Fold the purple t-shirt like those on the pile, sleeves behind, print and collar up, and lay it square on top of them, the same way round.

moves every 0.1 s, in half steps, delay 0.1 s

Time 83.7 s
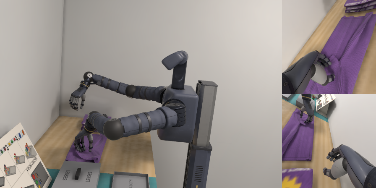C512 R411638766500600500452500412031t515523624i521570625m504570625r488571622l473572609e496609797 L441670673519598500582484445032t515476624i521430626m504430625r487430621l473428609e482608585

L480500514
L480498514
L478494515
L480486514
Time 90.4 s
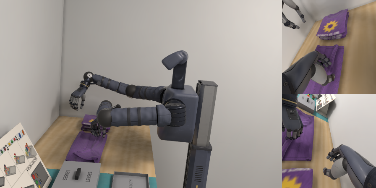C512 R412638766500600500452500412031t515523624i521570625m504570625r488571622l473572609e496609797 L456665725517598497566486426032t515476624i521430626m504430625r487430621l473428609e470608628

L519498529499484499500
L522500529499480499500
L522502529500476500500
L523502530500474500500e505512540
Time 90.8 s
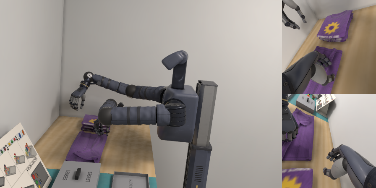C512 R411638766500600500452500412031t515523624i521570625m504570625r488571622l473572609e496609797 L460665731518598498575485435032t515477624i521430626m504430625r487430621l473428609e470608633

L521502530499476499500e509528541
L519504529499478499500
L515506527499482499500
L508508523
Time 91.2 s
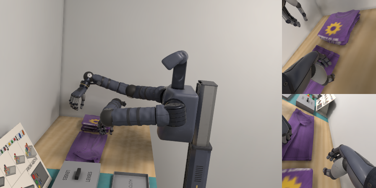C512 R411638766500600500452500412031t515523624i521570625m504570625r488571622l473572609e496609797 L465666738519598501585484451032t515476624i521430626m504430625r487430621l473428609e472612644

L500512520500496500500
L490520515
L483524514
L476516512
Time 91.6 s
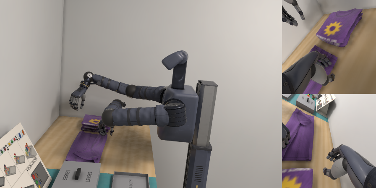C512 R412638766500600500452500412031t515523624i521570625m504570625r488571622l473572609e496609797 L464669741519598501586484452032t515476624i521430626m504430625r487430621l473428609e473614647

L471506511
L469500511
L467500509
L466500508
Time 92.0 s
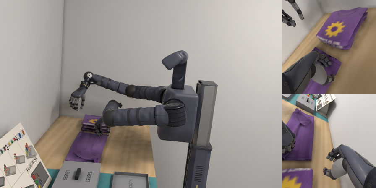C512 R412638766500600500452500412031t515523624i521570625m504570625r488571622l473572609e496609797 L458671744519598501586484452032t515476624i521430626m504430625r487430621l473428609e474615650

L466500508
L464500509
L463498510
L463498510
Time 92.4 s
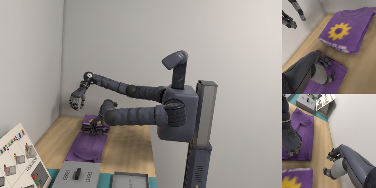C512 R411638766500600500452500412031t515523624i521570625m504570625r488571622l473572609e496609797 L449671746519598501586484452032t515476624i521430626m504430625r487430621l473428609e476615654

L466500508
L472500505
L476496504
L480484500e498484504
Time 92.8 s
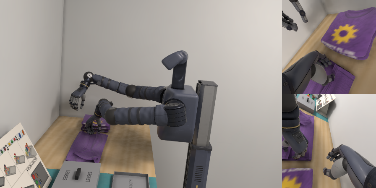C512 R411638766500600500452500412031t515523624i521570625m504570625r488571622l473572609e496609797 L443671748519598501586484452032t515477624i521430626m504430625r487430621l473428609e477615656

L486472497
L493468496
L499470496e493474496
L503476494500504503500
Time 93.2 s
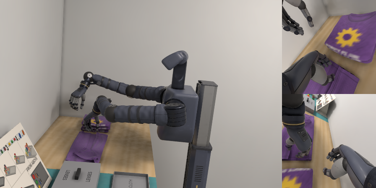C512 R411638766500600500452500412031t515523624i521570625m504570625r488571622l473572609e496609797 L440665747519598502586484452032t515476624i521430626m504430625r487430621l473428609e476611657

L503480494500510503500
L509482495500514503500
L510482493501518504500
L514484492500522506500
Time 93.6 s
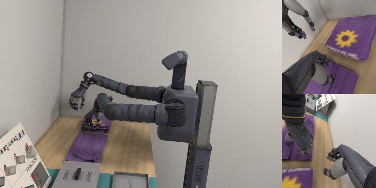C512 R411638766500600500452500412031t515523624i521570625m504570625r488571622l473572609e496609797 L442661746517599500583486445032t515477624i521430626m504430625r487430621l473428609e474608654

L517488492501524507500
L523490492501528507500
L524492491503530506500
L523494492503528506500
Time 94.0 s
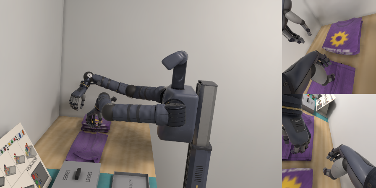C512 R411638766500600500452500412031t515523624i521570625m504570625r488571622l473572609e496609797 L445658744511599498571491430032t515477624i521430626m504430625r487430621l473428609e473607649

L521498493503524506500
L516498496501516504500
L511498497501510501500
hold
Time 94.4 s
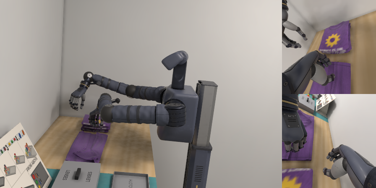C512 R411638766500600500452500412031t515523624i521570625m504570625r488571622l473572609e496609797 L449658743507600499559494420032t515476624i521430626m504430625r487430621l473428609e472608644

hold
hold
R503502497500498500500t500502500r500497500l500498500 L501500501500502500500t500499500i500502500r500503500l500503500
R506504492500496500500t500508498i500496499m500498499 L504500502500506503500t500493499i500505499m500502500
R509508483500492500500t500503500i500499500m500499500r500498500 L508500503500508503500t500499500i500502500m500501500r500502500l500502500
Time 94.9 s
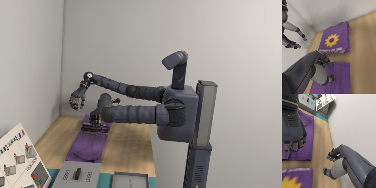C512 R412638766500600500452500412031t515524624i521570625m504570625r488570622l473572609e496609797 L450658743507600499559494419031t515476624i521430626m504430625r487430621l473428609e472608644

R513514476500490500500t501508498i500496499m500497499 L511500503500512503500t500492499i500505499m500503500
R515522469500486500500t500498501i500500501m500498501 L514502506501516504500t500501501i500499500e499494499
R518528466500484500500t500502500i500499500m500499500 L515502507501518504500t500497500i500502500e500500500
R519530465500482500500t499496502i500501501 L515504507501520504500t500503501i500498501e500502500
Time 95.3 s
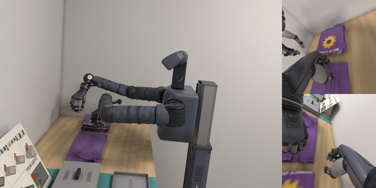C512 R414641761500600500459500409021t516530623i521566625m504568625r488568622l473570609e496611797 L452658744505600498551496414022t515471624i521435625m504432625r487432621l473430609e472608644

R518532466499484499500t500497501 L517504509503520503500i500499500e501508499
R518534469499486499500 L514506506503518503500e500506500
R516536473500488500500 L513506507503516503500e501508501
R515538478500488500500 L510508507501514504500
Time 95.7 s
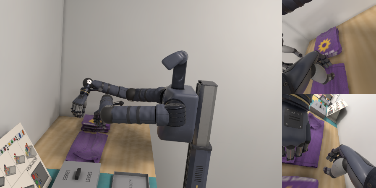C512 R418648754500600500470500405026t515526625i521567626m504568625r488568622l473570609e496615796 L455659746502600499539499408025t515473625i521433625m504433625r487432621l473430609e472609644

R512538483500490500500 L510508507501512501500
R510540488500492500500 L508512506500512500500
R509540489500494500500 L507516507500510500500
R509542492500496500500 L506522506500508500500
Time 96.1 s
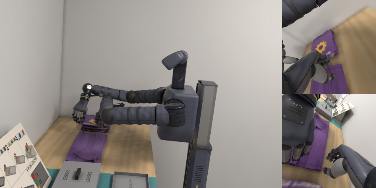C512 R421657750500600500477500403026t515526625i521567626m504568625r488568622l473570609e497619795 L457661747500600500529500404025t515473625i521433625m504433625r487432621l473430609e472611644

R507542493500496500500 L504528504500508500500
R504538496 L504528504500506500500
R504532499 L501524504500504500500
R503520500 L501516501
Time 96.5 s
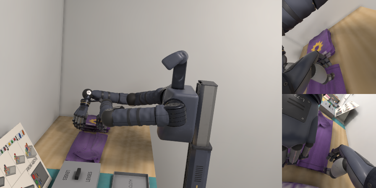C512 R422666749500600500480500402026t515526625i521567626m504568625r488568622l473570609e498623794 L458666748500600500524500403025t515473625i521433625m504433625r487432621l473430609e473614646

R503512500 L501510501500502500500
hold
hold
hold
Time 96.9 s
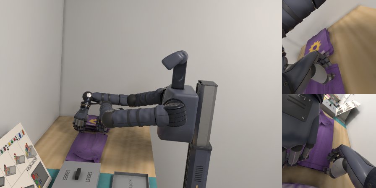C512 R423669749500600500480500402026t515526625i521567626m504568625r488568622l473570609e499624794 L458669749500600500522500403025t515473625i521433625m504433625r487432621l473430609e474616646

hold
R499500499
R499506499 L499506499
R497514497 L499512499
R497516497 L500512500
R497512497 L500508500
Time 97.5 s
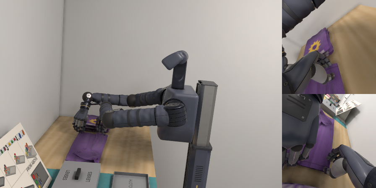C512 R422671748500600500480500402026t515526625i521567626m504568625r488568622l473570609e498625794 L458671749500600500522500403025t515473625i521433625m504433625r487432621l473430609e474617646

R499508499 L500508500
R499508499 L500508500
hold
hold
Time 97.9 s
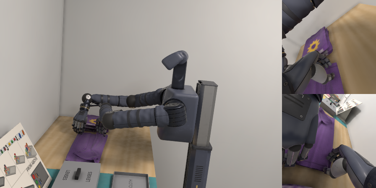C512 R422672748500600500480500402026t515526625i521567626m504568625r488568622l473570609e498626793 L458672749500600500522500403025t515473625i521433625m504433625r487432621l473430609e474618647

R500502500i501500500 L500502500
R500504500
L501502499
R500504500 L500502500
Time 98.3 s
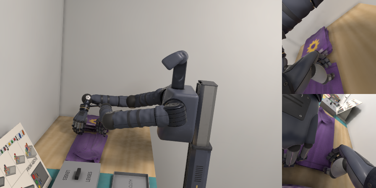C512 R421673748500600500480500402026t515526625i521567626m504568625r488568622l473570609e498626793 L458673749500600500522500403025t515473625i521433625m504433625r487432621l473430609e474618647

R501504499 L499504499
hold
R500504500 L500502500
Ri499500500 L500502500
